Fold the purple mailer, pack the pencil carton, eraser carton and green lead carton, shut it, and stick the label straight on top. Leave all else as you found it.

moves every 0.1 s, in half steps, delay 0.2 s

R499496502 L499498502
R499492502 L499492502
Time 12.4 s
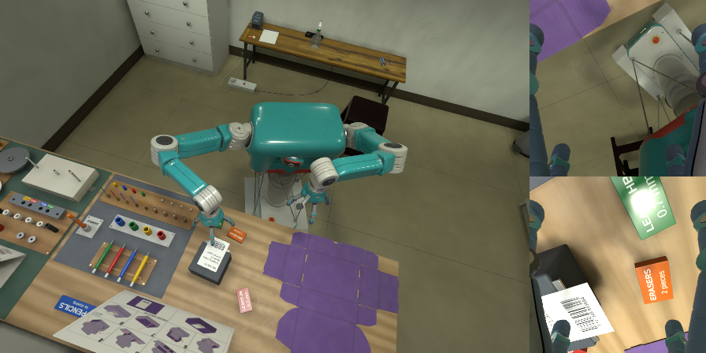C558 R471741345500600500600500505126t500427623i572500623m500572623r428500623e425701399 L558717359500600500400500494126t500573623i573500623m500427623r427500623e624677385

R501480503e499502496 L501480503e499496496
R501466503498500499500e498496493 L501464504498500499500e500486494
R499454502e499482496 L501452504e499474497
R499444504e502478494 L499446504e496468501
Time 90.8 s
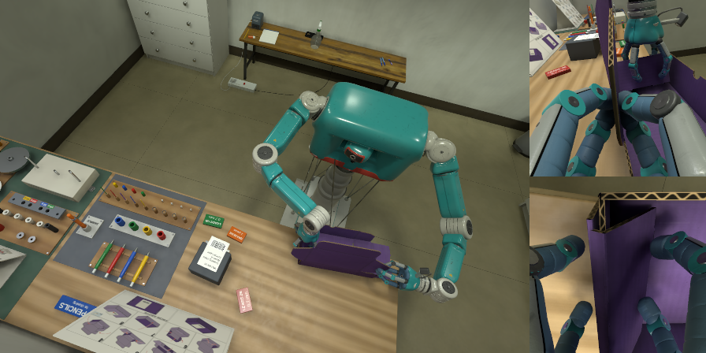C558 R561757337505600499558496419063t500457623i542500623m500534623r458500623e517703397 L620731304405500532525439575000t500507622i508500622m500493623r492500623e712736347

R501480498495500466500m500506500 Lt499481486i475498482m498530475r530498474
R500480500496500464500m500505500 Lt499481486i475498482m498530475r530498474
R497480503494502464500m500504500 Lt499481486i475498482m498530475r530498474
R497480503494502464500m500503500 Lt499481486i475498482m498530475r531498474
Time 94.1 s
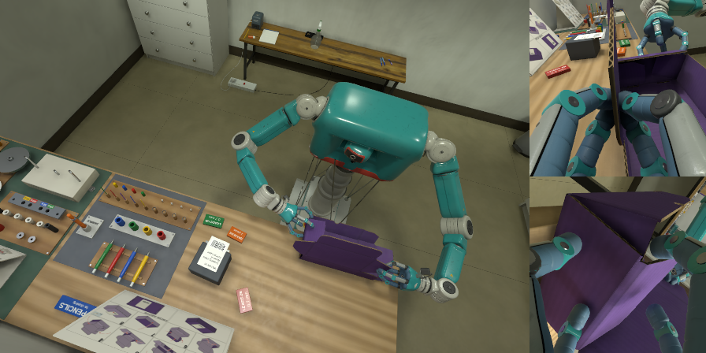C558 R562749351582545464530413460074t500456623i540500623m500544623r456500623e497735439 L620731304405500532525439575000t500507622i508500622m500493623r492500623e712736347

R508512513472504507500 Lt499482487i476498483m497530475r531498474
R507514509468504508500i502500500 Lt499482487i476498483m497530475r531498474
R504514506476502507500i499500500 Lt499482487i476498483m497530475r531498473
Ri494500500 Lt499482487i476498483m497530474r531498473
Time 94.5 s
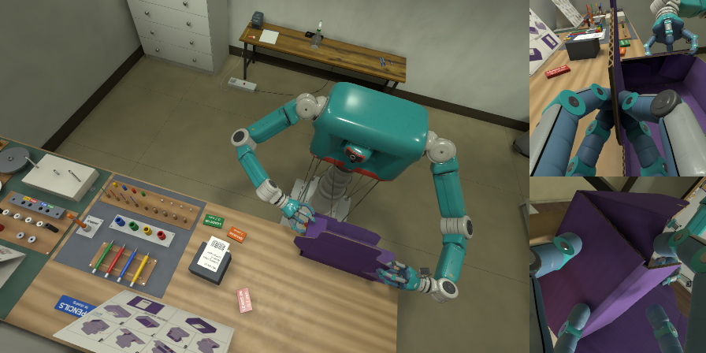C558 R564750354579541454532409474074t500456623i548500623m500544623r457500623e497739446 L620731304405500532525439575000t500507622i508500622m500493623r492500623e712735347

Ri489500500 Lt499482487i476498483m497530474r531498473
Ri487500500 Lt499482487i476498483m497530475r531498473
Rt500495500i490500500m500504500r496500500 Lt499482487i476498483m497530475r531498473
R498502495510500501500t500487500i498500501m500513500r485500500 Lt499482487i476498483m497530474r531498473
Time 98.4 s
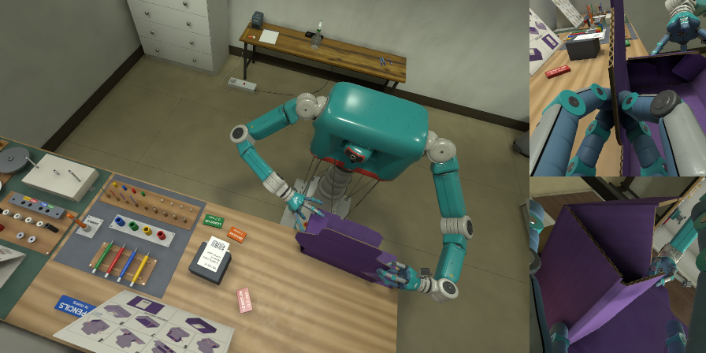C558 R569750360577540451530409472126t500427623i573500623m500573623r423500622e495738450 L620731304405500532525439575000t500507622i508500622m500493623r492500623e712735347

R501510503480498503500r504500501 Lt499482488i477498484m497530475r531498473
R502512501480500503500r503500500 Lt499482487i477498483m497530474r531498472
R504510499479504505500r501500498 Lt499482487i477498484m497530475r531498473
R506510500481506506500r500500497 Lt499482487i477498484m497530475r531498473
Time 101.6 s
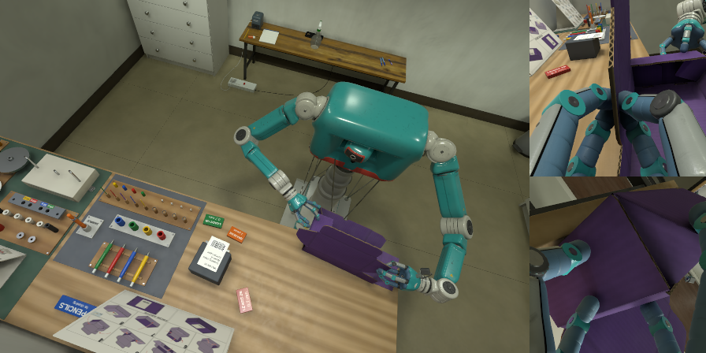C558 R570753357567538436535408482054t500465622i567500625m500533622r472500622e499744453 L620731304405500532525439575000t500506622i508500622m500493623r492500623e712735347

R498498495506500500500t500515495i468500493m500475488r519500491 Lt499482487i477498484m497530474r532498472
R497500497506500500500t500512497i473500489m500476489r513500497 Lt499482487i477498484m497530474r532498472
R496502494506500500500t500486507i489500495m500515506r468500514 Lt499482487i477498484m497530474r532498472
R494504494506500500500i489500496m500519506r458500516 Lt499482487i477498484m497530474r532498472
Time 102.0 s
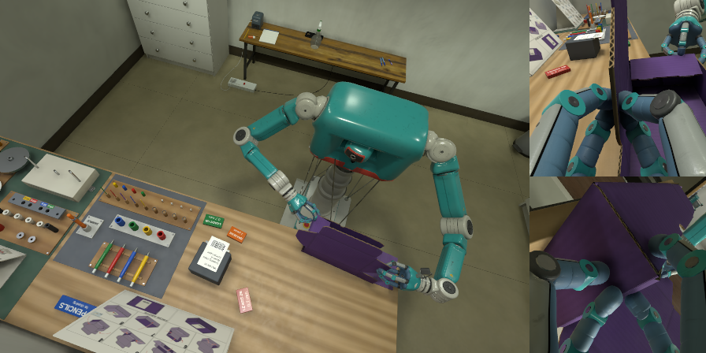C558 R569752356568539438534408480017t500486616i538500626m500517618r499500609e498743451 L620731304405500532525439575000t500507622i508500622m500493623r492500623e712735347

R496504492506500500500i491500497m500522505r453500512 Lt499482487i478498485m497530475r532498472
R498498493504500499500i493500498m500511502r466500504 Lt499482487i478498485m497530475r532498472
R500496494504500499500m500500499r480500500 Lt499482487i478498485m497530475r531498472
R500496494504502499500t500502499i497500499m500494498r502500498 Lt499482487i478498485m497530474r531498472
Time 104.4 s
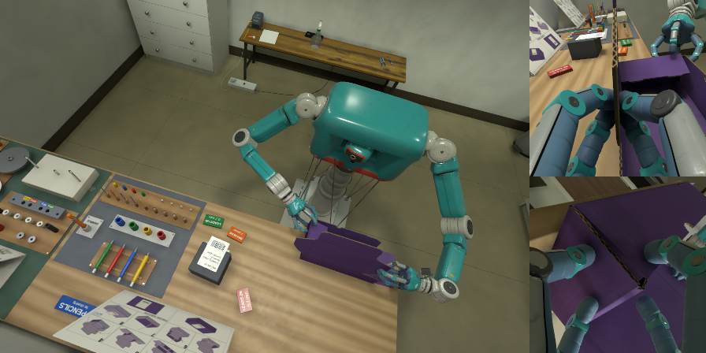C558 R567752352567545441533411470050t500468623i535500624m500531623r467500624e498740446 L621731303405500531525440576000t500507622i508500622m500493623r492500623e712735347

Ri495500499r501500500 Lt499482487i478497485m496531474r531498472
Lt499482487i479497486m496531474r531498472
Ri495500499 Lt499482487i479497486m496531474r531498472
Ri495500499 Lt499482487i479497486m496531474r531498472
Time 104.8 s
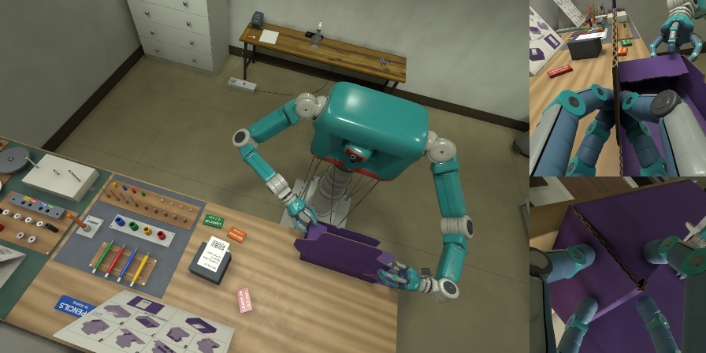C558 R567752351566545441533411469050t500468623i534500623m500531623r466500623e498740446 L621731303405500531525440576000t500507622i508500622m500493623r492500623e712735347

R504498495508502503500i494500499r502500500 Lt499482487i479497486m496531474r531498472
R505500491520506505500 Lt499482487i479497486m496531474r531498472
R507502492529508508500r503500500 Lt499482487i479497486m496531474r531498472
R508504494535510510500i494500500 Lt499482487i479497486m496531474r531498472
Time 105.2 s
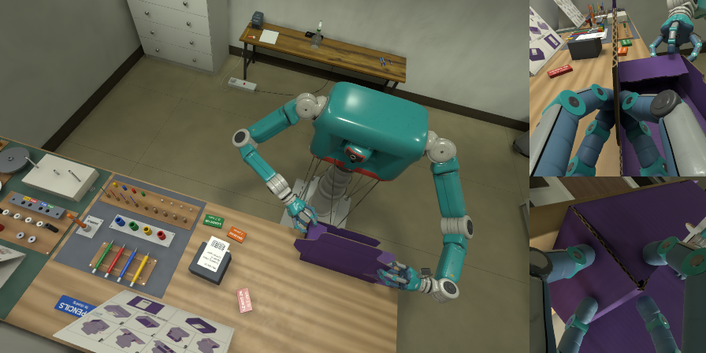C558 R567752351565549442534413465050t500468623i533500623m500531623r467500623e498739443 L621731303405500531525440576000t500507622i508500622m500493623r492500623e712735347

R510504497536510513500i495500500 Lt499482487i479497486m496531474r531498472
R510504497536510513500 Lt499482487i479497486m496531474r531498472
R510502497536508513500r504500499 Lt499482487i479497486m496531474r531498472
R509504499536508513500 Lt499482487i479497486m496531474r531498472
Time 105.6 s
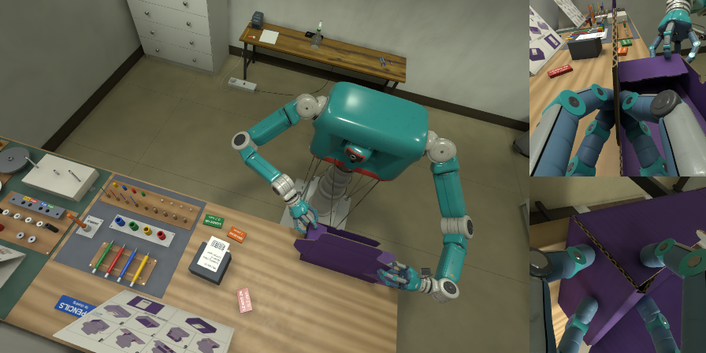C558 R567753350557566451537427443050t500468623i531500623m500532623r466500624e498733433 L621731303405500531525440576000t500507622i508500622m500493623r492500623e712735347

R509504499535506515500 Lt499482487i479497486m496531474r531498472
R510504497534506516500i498500500r504500499 Lt499482487i479497486m496531474r531498472
R510506497534504518500 Lt499482487i479497486m496531474r531498472
R510506497533504520500i499500500 Lt499482487i479497486m496531474r531498472
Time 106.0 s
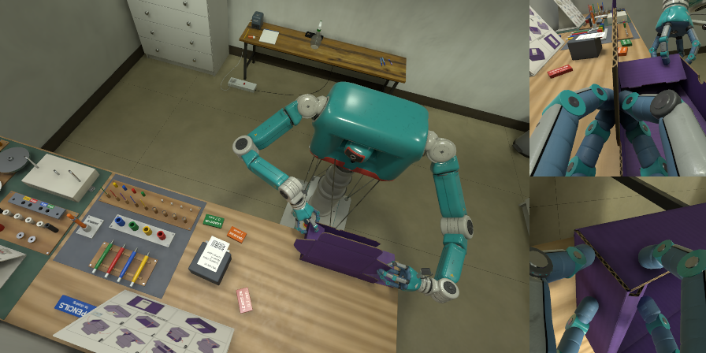C558 R568754350547582467539447425051t500468623i530500623m500532623r467500623e501727422 L621731303405500531525440576000t500507622i508500622m500493623r492500623e712735347

R510508497530504523500m500499499r504500500 Lt499482487i479497486m496531474r531498472
R510510497527502526500i499500500 Lt499482487i479497486m496531474r531498472
R509514499521502531500i499500500r504500500 Lt499482487i479497486m496531474r531498472
R509516499515500535500i499500500m500499500 Lt499482487i479497486m496531474r531498472
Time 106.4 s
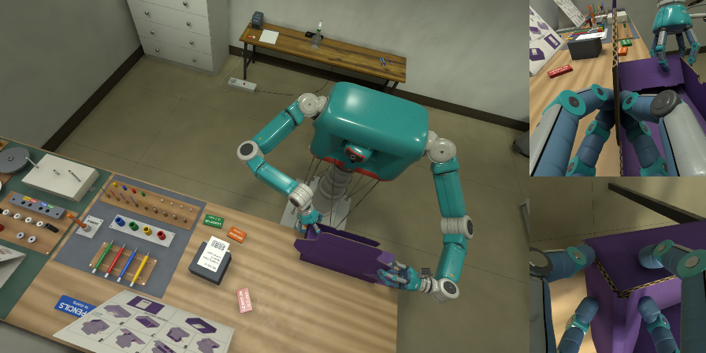C558 R569755350533593486543472414051t500468623i531500623m500532623r468500623e507720410 L621731303405500531525440576000t500507622i508500622m500493623r492500623e712735347

R507518498513500536500i499500500 Lt499482487i479497486m496531474r531498472
R508520496511500536500 Lt499482487i479497486m496531474r531498472
R505516498507500528500 Lt499482487i479497486m496531474r531498472
Ri496500499 Lt499482487i479497486m496531474r531498472
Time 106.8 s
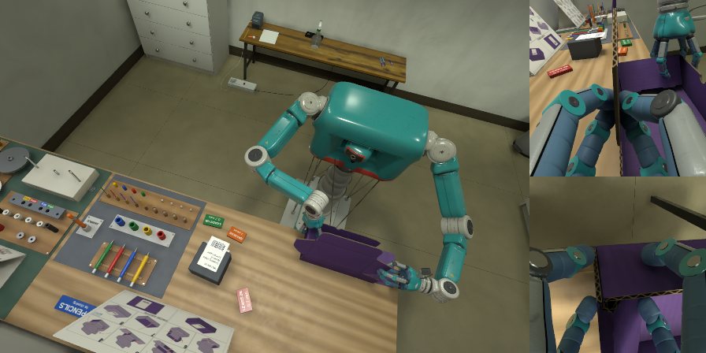C558 R570759350509600498547494412051t500468623i533500624m500532623r468500623e516715400 L621731303405500531525440576000t500507622i508500622m500493623r492500623e712735347

Lt499482487i479497486m496531474r531498472
Ri495500499 Lt499482487i479497486m496531474r531498472
Ri496500499 Lt499482487i479497486m496531474r531498472
Rt500509501i498500500m500501501r501500500 Lt499482487i479497486m496531474r531498472
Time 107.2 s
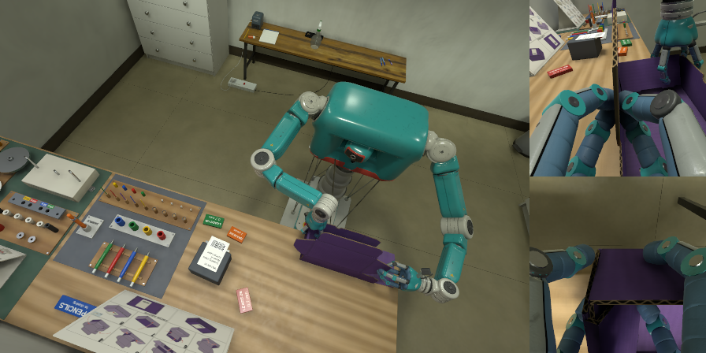C558 R570760350500600500547500412050t500468623i534500623m500532623r468500623e518714399 L621731303405500531525440576000t500507622i508500622m500493623r492500623e712735347

R500502500t500512500i499500500m500501500 Lt499482487i479497487m496531474r531498473
R499502502t500510500i499500500 Lt499482487i479497487m496531474r531498473
R499502504t500509495i482500494m500483494r517500494 Lt499482487i479497487m496531474r531498473
R499502504t500518490i468500486m500468486r531500486 Lt499482487i479497486m496531474r531498472
R497500501500500500500t500524485i463500480m500462479r537500479 Lt499482487i479497486m496531474r531498473
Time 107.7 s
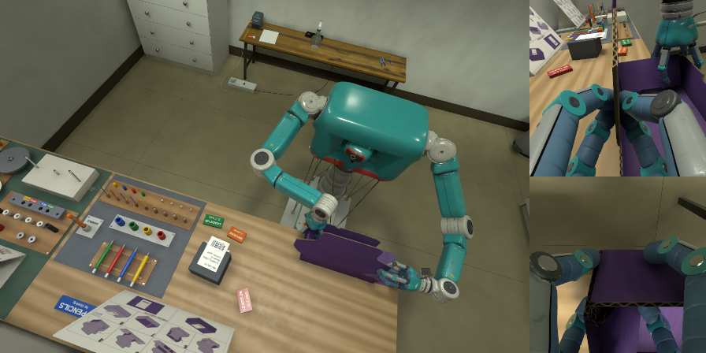C558 R570760351500600500547500412046t500473625i534500623m500533623r468500623e517715399 L621731303405500532525440576000t500507622i508500622m500493623r492500623e712735347

R500496500i470500484m500477488 Lt498482487i479497486m496531474r531498473
R502494501t500513492i479500488m499491497r532500480 Lt498481487i480497487m496531474r531498473
R503494503t500507496i486500492m500490495r529500483 Lt498481487i480497487m496531474r531498472
R503494503 Lt498481487i480497487m496531474r531498473
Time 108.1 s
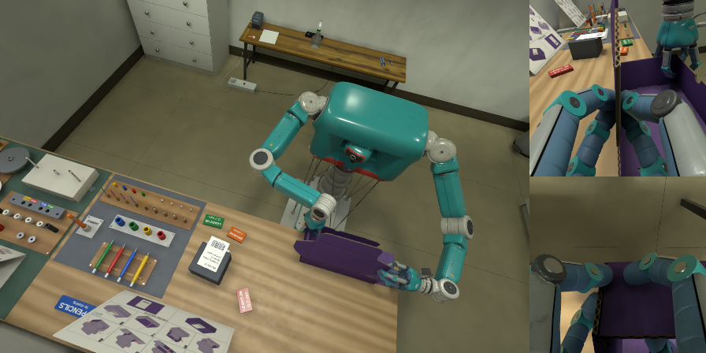C558 R569761351499600501547501412005t500490615i512500616m500508614r477500621e516715400 L621731303405500531525440576001t500507622i508500622m500493623r493500623e712735347

R503494503t500504498 Lt498481487i480497487m496531474r531498473
R501494503 Lt498481487i480497487m496531474r531498473
R501494503 Lt498481487i480497487m496531474r531498473
R501494503m500489493 Lt498481487i480497487m496531474r531498473
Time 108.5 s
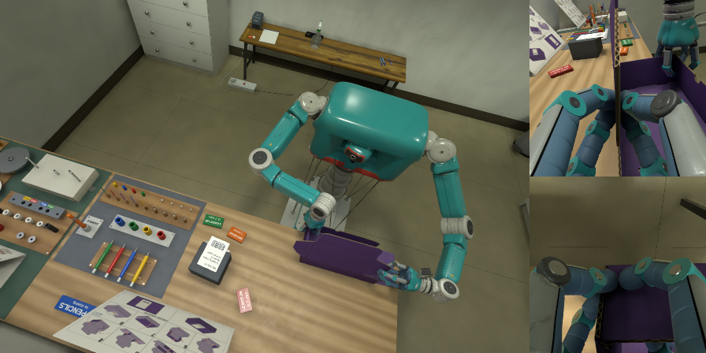C558 R569761352500600500547501412005t500491615i511500616m500509615r478500621e516715400 L621731303405500531525440576001t500507622i508500622m500493623r493500623e712735347

Rt500504497 Lt498481487i480497487m496531474r531498473
R502496501 Lt498481487i480497487m496531474r531498473
Lt498481487i480497487m496531474r531498473
Lt498481487i480497487m496531474r531498473
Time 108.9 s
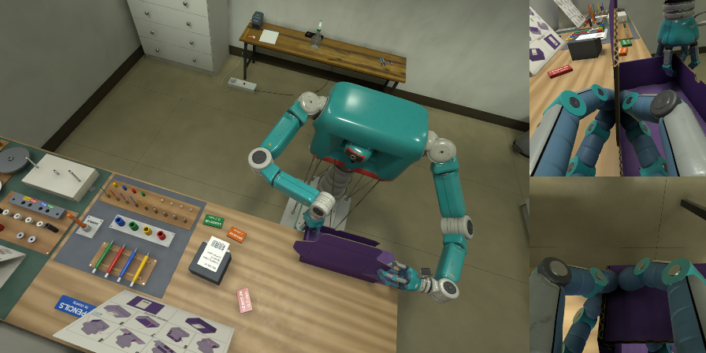C558 R568760353500600500547501412004t500491615i510500615m500509615r480500620e515715401 L621731303405500532525440576000t500507622i508500622m500493623r493500623e712735347

Lt498481487i480497487m496531474r531498473
Lt498481487i480497487m496531474r531498473
Lt498481487i480497487m496531474r531498473
Lt498481487i480497487m496531474r531498473
Rr525500484 Lt498481487i480497487m496531474r531498473
Lt498481486i480497487m496531474r531498473
Lt498481486i480497487m496531474r531498473
Lt498481486i480497487m496531474r531498473
Lt498481487i480497487m496531474r531498473
Lt498482487i480497487m496531474r531498473
Lt498482486i480497486m496531473r531498473
Lt498481486i480497486m496531473r531498473
Lt498482487i480497487m496531474r531498473
Lt498482487i480497487m496531474r531498473
Lt498482487i480497487m496531474r531498473
Lt498482487i480497487m496531474r531498473
Lt498482487i480497487m496531474r531498473
Lt498482487i480497487m496531474r531498473
Lt498482487i480497487m496531474r531498473
Lt498482487i480497487m496531473r531498473
Lt498482487i480497487m496531473r531498473
Lt498482487i480497487m496531473r531498473
Lt498482487i480497487m496531473r531498473
Lt498482487i480497487m496531473r531498473
Lt498482487i480497487m496531473r531498473
Lt498482487i480497487m496531473r531498473
Lt498482487i480497487m496531473r531498473
Lt498482487i480497487m496531473r531498473
Lt498482487i480497487m496531473r531498473
Lt498482487i480497487m496531473r531497473
Lt498482487i480497487m496531473r531497473
Lt498482487i480497487m496531473r531497473
Lt498482487i480497487m496531473r531497473
Lt498482487i480497487m496531473r531497473
Lt498482487i480497487m496531473r531497473
Lt498482487i480497487m496531473r531497473
Lt498482487i480497487m496531473r531497473
Lt498482487i480497487m496531473r531497473
Lt498482487i480497487m496531473r531497473
R503498499 Lt498482487i480497487m496531473r531497473
R504502499 Lt498482487i480497487m496531473r531497473
R504506499 Lt498482487i480497487m496531473r531497473
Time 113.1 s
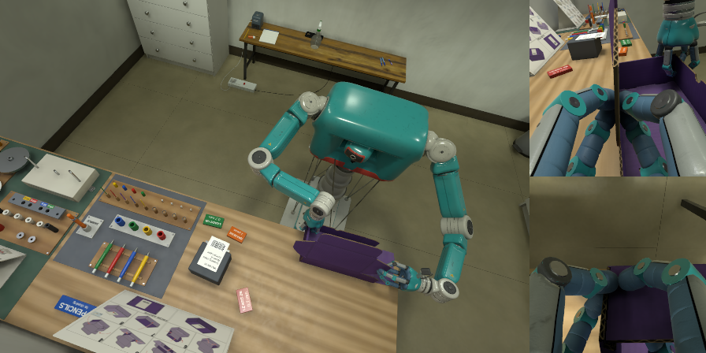C558 R568761353499600500547501412004t500491615i510500615m500509615r481500620e515715401 L621731303405500532525440576000t500507622i508500622m500493623r493500623e712735347

R504510499 Lt498482487i480497487m496531473r531497473
R504512499 Lt498482487i480497487m496531473r531497473
Lt498482487i481497487m496531473r531497473
Lt498482487i481497487m496531473r531497473
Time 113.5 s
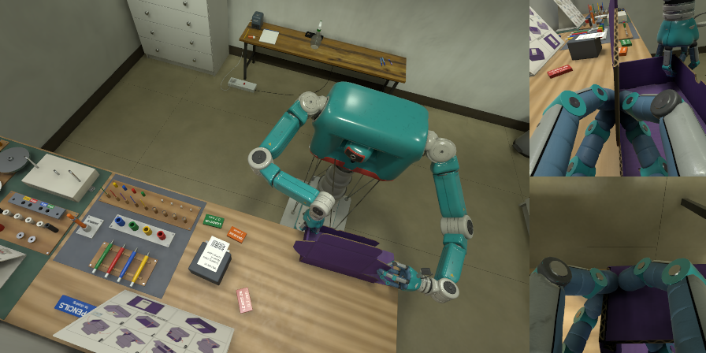C558 R568761353499600500547500412004t500492615i510500615m500509615r481500620e515715401 L621731303405500531525440576000t500507622i508500622m500493623r493500623e712735347

Lt498482487i481497487m496531473r531497473
Rt500503498 Lt498482487i481497488m496531473r531497474
R500498500500500500500 Lt498482487i481497488m496531473r531497474
Lt498482487i481497488m496531473r531497474
Lt498482487i481497487m496531473r531497473
Lt498482487i480497487m496531473r531497473
R500498500500500500500 Lt498482487i481497488m496531473r531497474
Lt498482487i481497488m496531473r531497474
Lt498482487i481497488m496531473r530497474
Lt498482487i481497488m496531473r530497474
Lt498482487i481497488m496532473r530497474
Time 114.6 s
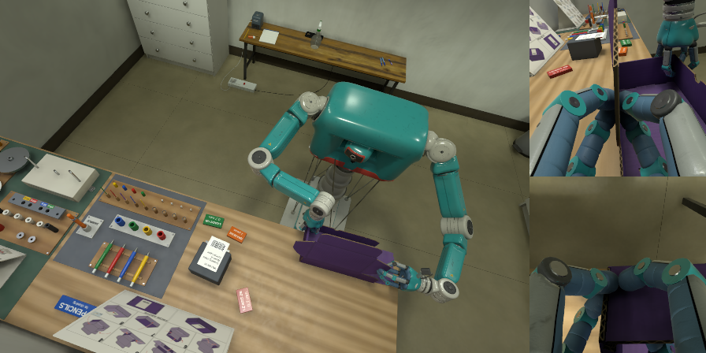C558 R568761353499600500546500411004t500492615i510500615m500509615r481500620e515715401 L621731303405500532525440576000t500507622i508500622m500493623r493500623e712735347

Rt500502499i494500497m500494497r513500493 Lt498482487i481497488m496532473r530497474
Rt500500501i499500500m500499500r501500500 Lt498482487i481497488m496532473r530497474
Rt500499500i501500500m500501500r499500500 Lt498482487i481497488m496532473r530497474
Rt500497500i503500500m500503500r497500500 Lt498482487i481497488m496532473r530497474
R500498500t500496500i504500501m500504501r497500500 Lt498482487i481497488m496532473r530497474
Rt500492503i508500503m500509503r495500501 Lt498482487i481497488m496532473r530497474
Rt500487506i514500506m500512506r492500502 Lt498482487i481497488m496532473r530497474
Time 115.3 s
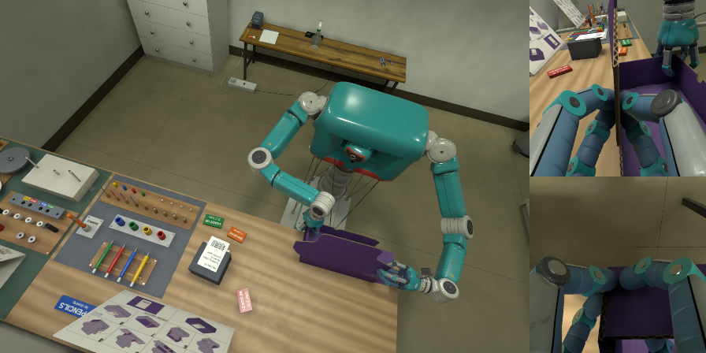C558 R568761353499600500546500411008t500489616i512500616m500511615r477500620e515715401 L621731303405500532525440576000t500507622i508500622m500493623r493500623e712735347

Rt500487506i514500506m500514506r491500502 Lt498482487i481497488m496532473r530497474
Rt500490504m500514506r492500502 Lt498482487i481497488m496532473r530497474
Rm500512504r499500501 Lt498482487i481497487m496532473r530497474
R499500502t500497501m500510503 Lt498482487i481497487m496532472r530497473
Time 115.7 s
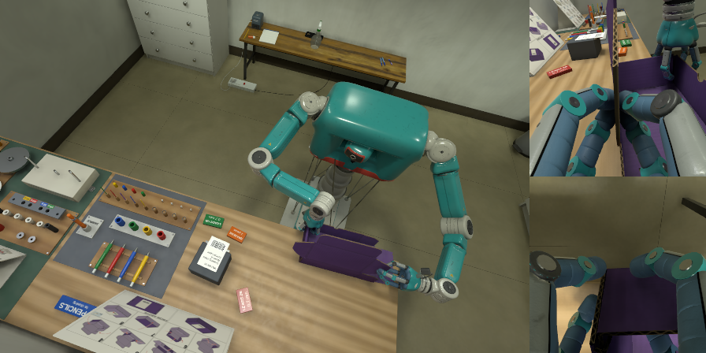C558 R568761353499600500546500411035t500475621i526500622m500524621r470500622e515715401 L620731303405500532525439576000t500507622i508500622m500493623r493500623e712735347

R502504501501496498500t500498501r503500500 Lt498482487i481497488m496532473r530497474
R503502499i501500500 Lt498482487i481497488m496532473r530497474
R501496498500496500500 Lt498482487i481497488m496532473r530497474
R498490499m500499499 Lt498482487i481497487m496532472r530497474
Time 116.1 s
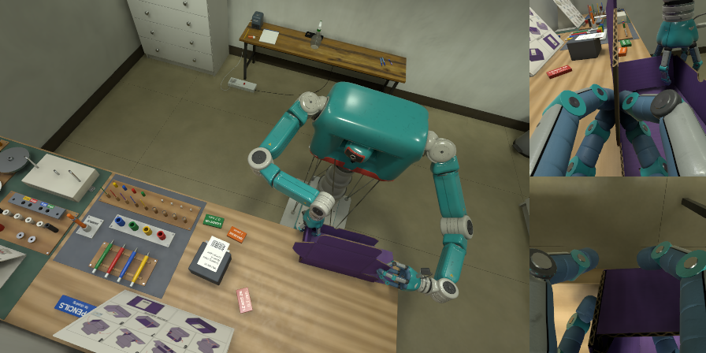C558 R568761353500600500548500412050t500471623i528500623m500535625r470500623e515716401 L620731303405500532525439576000t500507622i508500622m500493623r493500623e712735347

R498488499500498500500m500498499 Lt498482487i481497487m496532472r530497474
R498490499m500496499 Lt498482487i481497487m496532472r530497474
Rm500496499 Lt498482487i481497487m496532472r530497474
Rm500495499 Lt498482487i481497487m496532472r530497474
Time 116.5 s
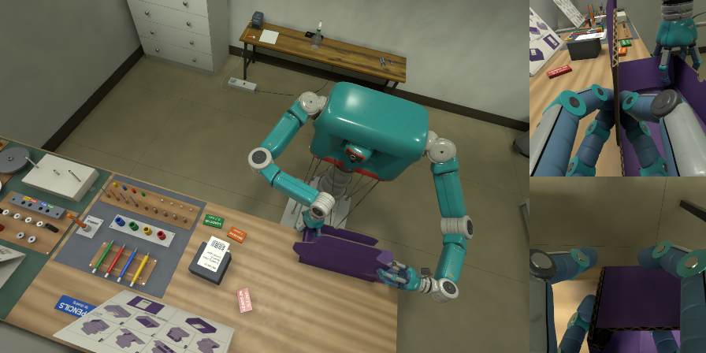C558 R568760352500600500549500413051t500471623i529500623m500535624r470500623e515715401 L620731303405500532525439576000t500507622i508500622m500493623r493500623e712735347

Rm500494499 Lt498482487i481497487m496532472r530497474
Rm500494499 Lt498482487i481497487m496532472r530497474
Lt498482487i481497487m495532472r530497474
Rm500495499 Lt498482487i481497487m495532472r530497474
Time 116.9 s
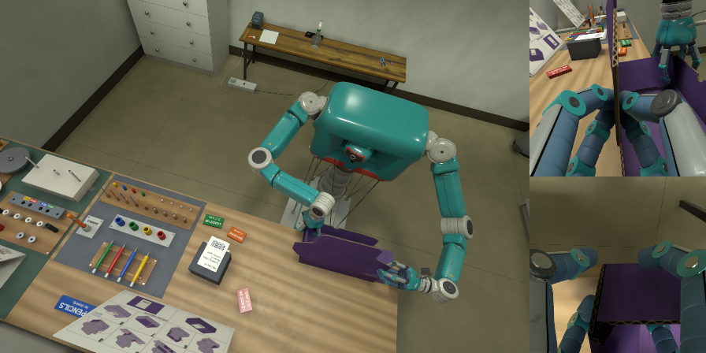C558 R568760352500600500549500413048t500471623i529500623m500532624r470500623e515715401 L620731303405500532525439576000t500507622i508500622m500493623r493500623e712735347

Rm500495498 Lt498482487i481497488m495532472r530497474
Lt498482487i481497488m495532472r530497474
Lt498482487i481497488m495532472r530497474
Lt498482487i481497488m495532472r530497474
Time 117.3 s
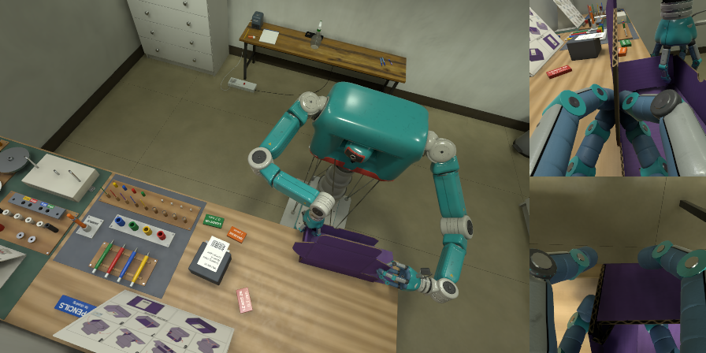C558 R568760352500600500549500413045t500471623i529500623m500529623r470500623e515715401 L620731303405500532525439575000t500507622i508500622m500493623r493500623e712735347

R499498502498500499500t500505500i496500501m500500501r505500500 Lt498482487i481497488m495532472r530497474
R499498502495498496500t500512500i489500501m500501501r512500500 Lt498482487i481497488m495532472r530497474
R499498502491498495500t500512500i489500500r512500500 Lt498482487i481497488m495532472r530497474
R499498502489498494500t500512500i487500500m500501500r499500500 Lt498482487i481497488m495532472r530497474
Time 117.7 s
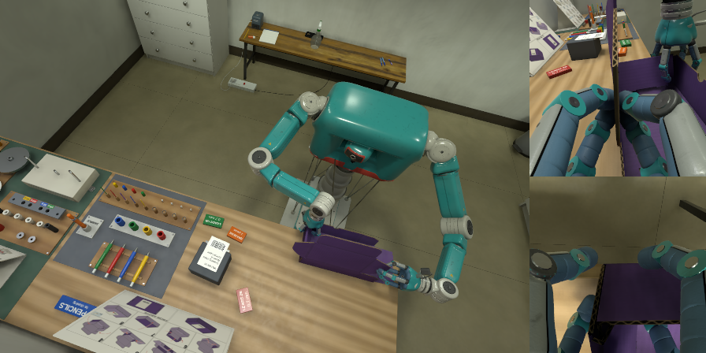C558 R568760352500600499550499413042t500473623i528500623m500529623r472500623e514715401 L620731303405500532525439576000t500507622i508500622m500493623r493500623e712735347

R499500502490498492500t500501498i496500497m500493498r507500497 Lt498482487i481497487m495532472r530497474
R499500502490498492500t500507494i486500491m500480492r519500490 Lt498482487i481496488m495532472r530497474
R499498502490498492500t500515488i475500482m500467483r532500481 Lt498482487i481496488m495532472r530497474
R499498502488498492500t500512492i478500486m500475488r527500485 Lt498482487i481496488m495532472r530497474
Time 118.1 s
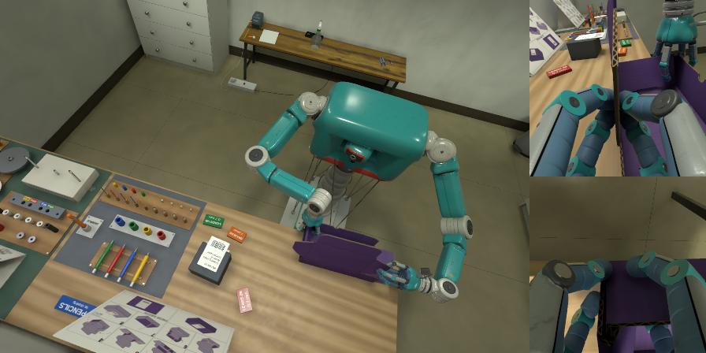C558 R567760352505600492551491414031t500484622i518500623m500528623r476500623e511717405 L620731304405500532525439576000t500507622i508500622m500493623r493500623e712735347

R500496500488498492500t500510494i479500486m500486494r527500484 Lt498482487i481496488m495532472r530497474
R503496499488498492500t500508495i481500486m500485491r526500483 Lt498482487i481496488m495532472r530497474
R503494497487498493500t500509494i479500484m500481488r528500481 Lt498482487i481496488m495532472r530497474
R503494499488498492500 Lt498482487i481496488m495532472r530497474
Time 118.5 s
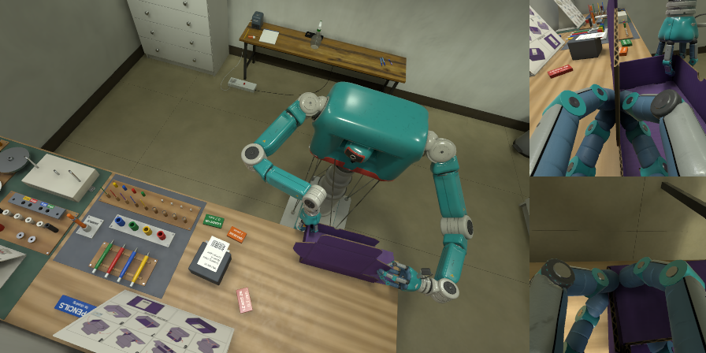C558 R567761353510598485551482416007t500493616i510500618m500513618r483500620e507719409 L621731303405500531525440576001t500507622i508500622m500493623r493500623e712735347

R503494499488498492500i480500485 Lt498482487i481496488m495532472r530497474
R501496498488498492500 Lt498482487i481496488m495532472r530497474
R503496499488496492500m500480486 Lt498482487i481496488m495532472r530497474
Lt498482487i481496488m495532472r530497474
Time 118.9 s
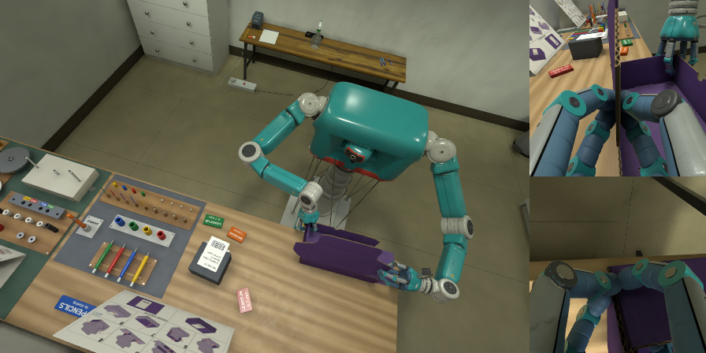C558 R566761352515596477551473418005t500495615i509500617m500514618r484500620e505720413 L621731303405500531525440576001t500507622i508500622m500493623r493500623e712735347

Lt498482487i481496488m495532472r530497474
Rt500505496 Lt498482487i482496488m495532472r530497474
Lt498482487i482496488m495532472r530497474
Lt498482487i482496488m495532472r530497474
Lt498482487i482496488m495532472r530497474
Lt498482487i482496488m495532472r530497474
Lt498482487i482496488m495532472r530497474
Lt499487492i487498493m498525482r523498484
Lt500496498i496499498m499508496r507499496
Lt500501500i501500500m500499500r499500500
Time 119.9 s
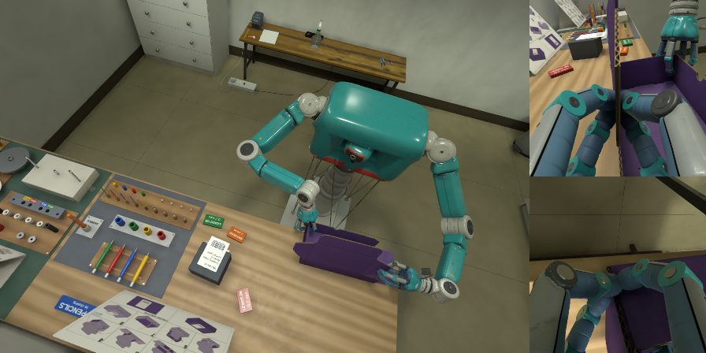C558 R566761352517595474551469420005t500495615i509500617m500514618r484500620e504721414 L621731303405500531525440576001t500507622i508500622m500493623r493500623e712735347

Lt500502500i502500500m500498500r498500500
Lt500503500i503500500m500497500r497500500
Lt500504500i504500500m500495500r495500500
Lt500507500i507500500m500491500r493500499
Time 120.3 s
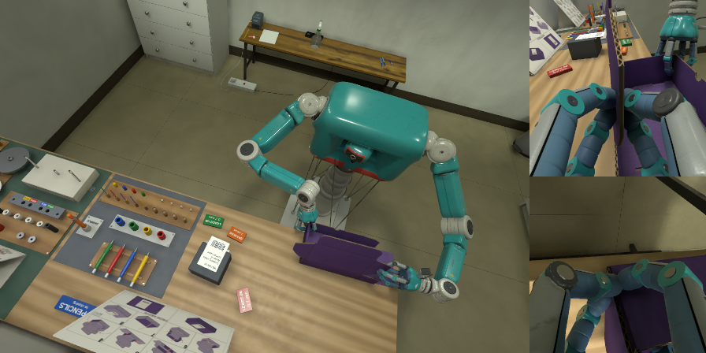C558 R566761352517595474551469420005t500496615i509500617m500514618r484500620e504721414 L621731303405501532525439576005t500510622i510500622m500491623r490500623e712735347

Rt500502498i484500489m500483489r523500485 Li508500501m500491500r493500500
Rt500498501i490500494m500488493r516500490 Lt500503501i504500501m500495500r496500500
Lm500499500
Li499500500
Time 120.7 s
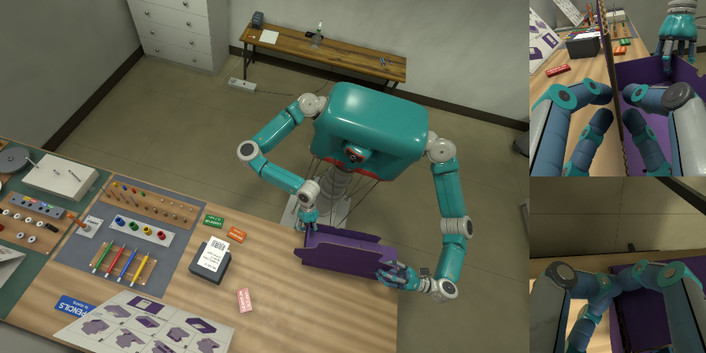C558 R567761352518595473551468420006t500496614i508500617m500515618r486500620e504721414 L620732304405501532525439575020t500516622i517500623m500483623r484500623e712735347

Rt500501500i489500493m500485492r517500490
Rt500504498i486500490m500482489r520500486 L504496501500498500500
Rt500507495i481500486m500478485r525500482 L508494501500496500500
Rt500505497i483500488m500479487r523500484
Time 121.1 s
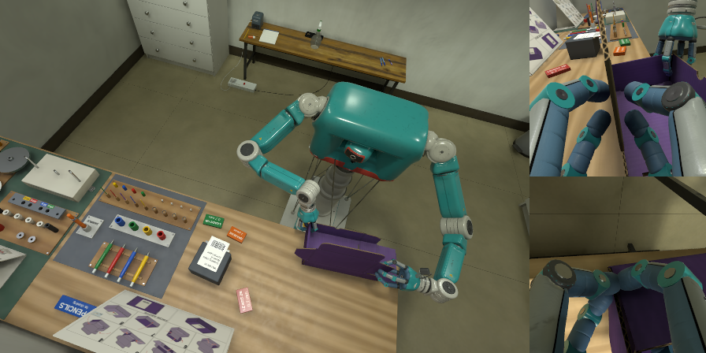C558 R567761352518595473551468420008t500494615i508500617m500515619r486500620e504721414 L620731304405501532525439575020t500516623i517500623m500483623r483500623e712736347

Rt500498501i490500494m500487493r516500490
L500498500
hold
Rt500501499i488500492m500485491r517500489
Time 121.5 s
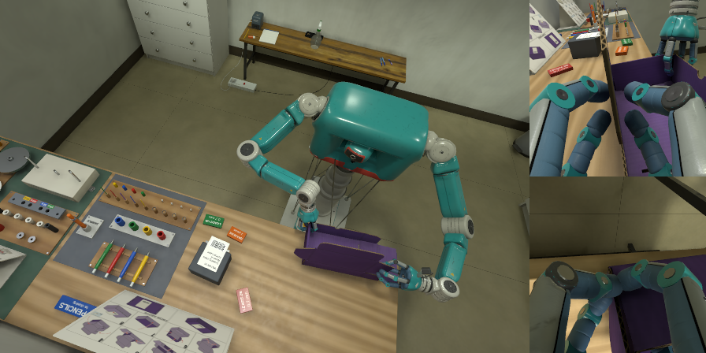C558 R566761352518595473551468420007t500495615i508500617m500515619r486500620e504721414 L621731304405501531524439576020t500516623i517500623m500483623r483500623e713736347

Rt500504498i486500490m500482489r520500487
Rt500506496i482500486m500478486r524500483
L501498504499502502500
Rt500499501i489500493m500486492r517500490 L504496506
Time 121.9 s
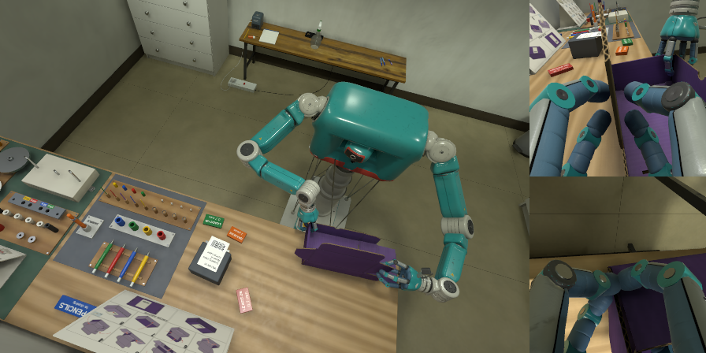C558 R566761352518595473551468420006t500495615i508500617m500515619r486500620e504721414 L621731303405501531524439576020t500516623i517500623m500483623r483500623e713736347

Ri490500494m500488493r516500490 L515494501497494501500
Ri489500493m500487492r517500490 L529490496500488500500
Rt500502498i486500490m500483490r520500487 L546492489503490499500
Rt500499500i490500494m500487493r516500491 L555490494501496498500
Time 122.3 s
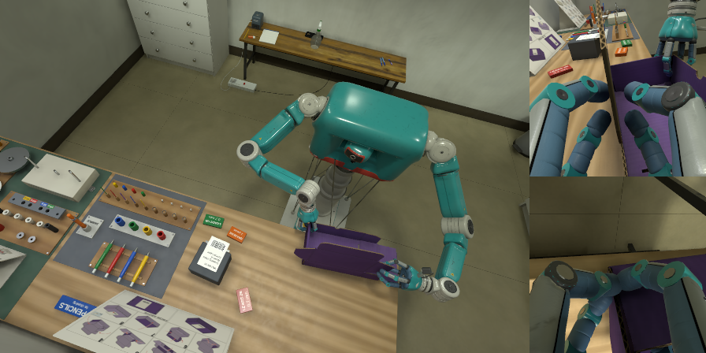C558 R566761352518595473551468420007t500495615i508500617m500515619r486500620e504721414 L623731303404500528522440577020t500516623i517500623m500483623r483500623e717736349

L557486520488506492500
Rt500500501 L550478552473516486500
Rt500502499i488500491m500484491r518500488 L527474573462524482500
Rt500505497i485500489m500481488r521500485 L496472577456528480500
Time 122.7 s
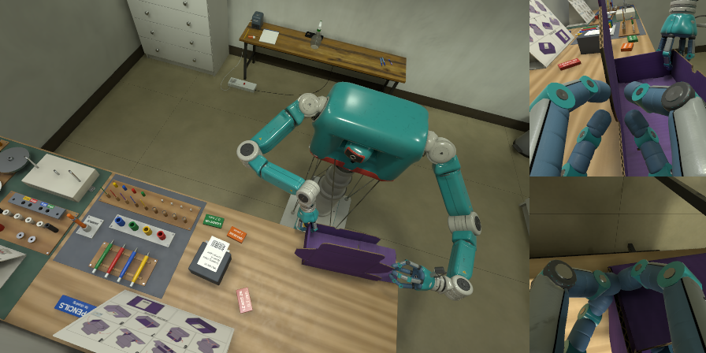C558 R567761352518595473551468420008t500494615i508500617m500516619r486500620e504721414 L634729305404506528520443580020t500516623i517500623m500483623r483500623e726733351

Rt500506495i482500486m500478485r524500482 L458474564452530479500
Rt500502498i486500490m500482489r520500486 L428478547452528479500
Rt500498501i490500493m500487493r516500490 L407480535454528480500
L399480528454528480500
